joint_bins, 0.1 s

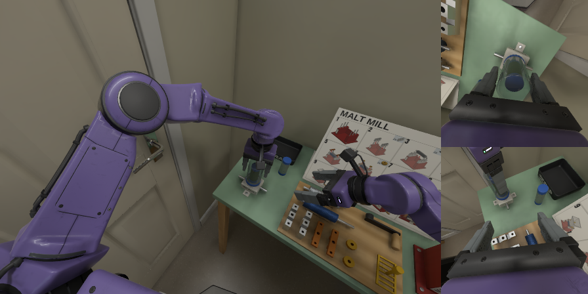R joints 71 74 106 126 77 55 -24, 486 -151 155, 37 60 -71, 85 -53 0, 94. L joints 123 0 42 79 -21 -71 63, 536 13 107, 0 0 -100, 9 100 0, 67. Torso joints 726. Base. Camera 128 23 624, 67 20 -72, 28 -96 0

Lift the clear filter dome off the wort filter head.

128 128 128 128 128 128 128 255 123 132 135 128 120 123 93 181 128 128 128 128
